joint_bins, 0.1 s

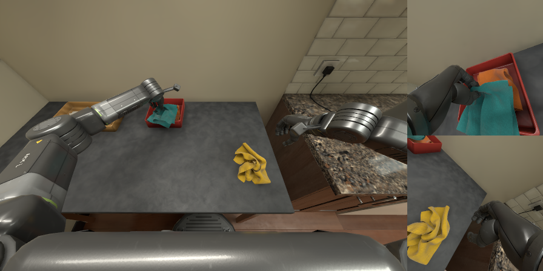R joints 77 85 -81 134 59 -61 49, 375 -303 172, 0 0 -100, 99 14 0, 32, tips 15 24 124, 21 70 126, 4 70 126, -13 71 122, -27 73 109. L joints 71 32 -78 73 35 -69 70, 645 231 90, 7 3 -100, -93 -37 -7, 0, tips 15 -39 124, 22 -51 126, 6 -51 126, -12 -47 122, -27 -49 109. Torso joints 369. Base. Head 0 53. Camera 68 -1 593, 60 0 -80, 0 -100 0

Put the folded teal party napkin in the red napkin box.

128 128 128 128 128 128 128 84 128 128 128 128 128 128 128 128 128 128 128 128 128 128 128 127 125 128 121 125 133 127 0 128 128 128 128 128 128 128 128 128 128 128 128 128 128 128 128 128 128 128 128 128
